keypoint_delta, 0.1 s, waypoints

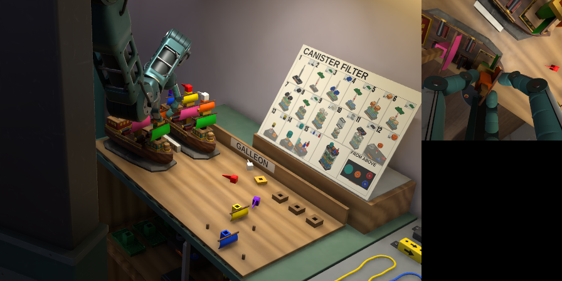R -95 725 1482, 8 99 6, 76 -2 -65, 30, tips 0 -31 153, 17 10 152, -17 10 151. Base. Camera 1705, 3 48 88, 100 -6 0

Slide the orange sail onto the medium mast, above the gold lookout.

R500500500485501514514500487t500491500i513507501m488506501 B500500500
